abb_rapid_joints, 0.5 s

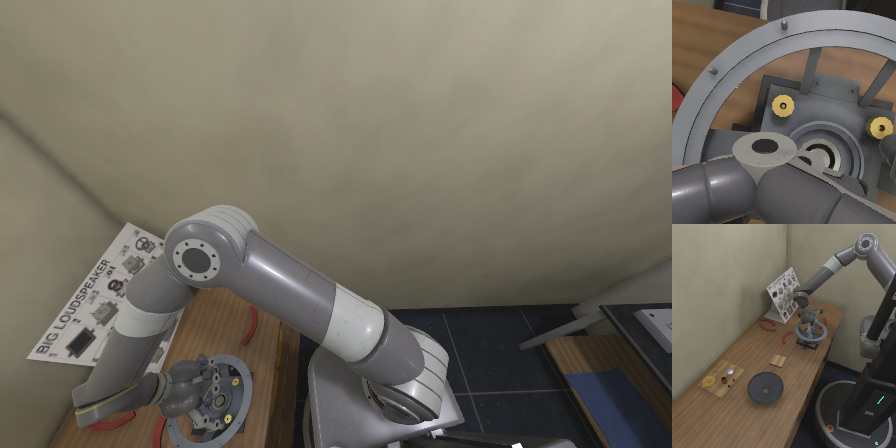R joints -51 53 40 100 -62 79 -92, 159 444 76, 5 -39 -92, -100 -1 -5, 34, tips 0 30 123, 30 -53 60, 0 88 178, -30 -54 58. Torso joints 819. Base. Camera 16 142 865, 64 -13 -75, -20 -98 0
MoveAbsJ [-51.4,53.3,39.7,100.1,-61.6,79.3,-91.6], vmax, fine, tool0;
g_MoveTo 34.0;
Set_thumb [0.0,30.3,123.3];
Set_index [30.3,-53.3,60.5];
Set_middle [0.0,87.6,177.8];
Set_ring [-30.3,-54.5,58.0];
Set_torso [818.9];
Set_base [0.0,0.0,0.0];

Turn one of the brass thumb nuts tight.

MoveAbsJ [-48.6,51.1,41.1,106.9,-61.9,75.6,-87.8], vmax, fine, tool0;
g_MoveTo 33.7;
Set_thumb [0.0,29.1,121.7];
Set_index [30.3,-52.2,60.3];
Set_middle [0.0,88.5,177.5];
Set_ring [-30.3,-53.7,57.5];
Set_torso [817.8];
Set_base [0.2,0.0,0.0];
